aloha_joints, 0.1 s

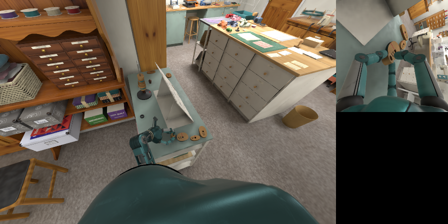R joints -2 -2 122 -38 -86 133, 377 -186 824, -14 -87 -47, -89 -9 44, 22, tips 0 -21 153, 13 7 150, -19 11 153. Torso joints 575. Base. Head -24 52. Camera 98 -31 1462, 56 -25 -79, -41 -91 0
[-0.032, -0.041, 2.123, -0.672, -1.498, 2.314, 0.15, 0.000, -0.021, 0.153, 0.013, 0.007, 0.150, -0.019, 0.011, 0.153, 0.575, 0.000, 0.000, 0.000, -0.421, 0.910]

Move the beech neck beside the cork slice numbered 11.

[-0.033, -0.055, 2.092, -0.673, -1.462, 2.344, 0.05, 0.000, -0.015, 0.150, 0.012, 0.007, 0.149, -0.011, 0.006, 0.149, 0.575, 0.000, 0.000, 0.000, -0.421, 0.910]
